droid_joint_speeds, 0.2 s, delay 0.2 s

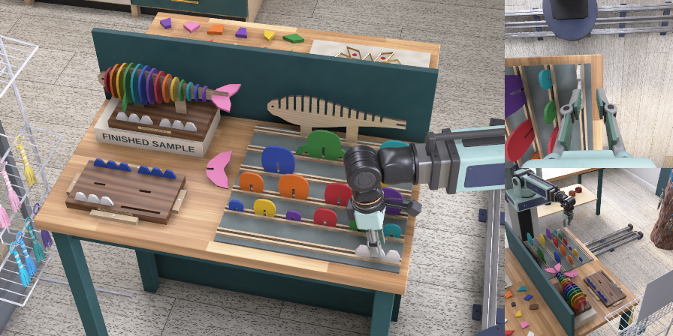R joints -17 88 14 9 3 -99 16, 465 138 76, -21 0 -98, -1 100 0, 26. Torso joints 654. Base. Camera 412 1236 1384, 20 -68 -70, -97 -25 -4

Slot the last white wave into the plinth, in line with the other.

[0.01, -0.15, 0.003, 0.003, 0.00, 0.15, -0.02, 0.73, 0.000, 0.000, 0.000, 0.00]
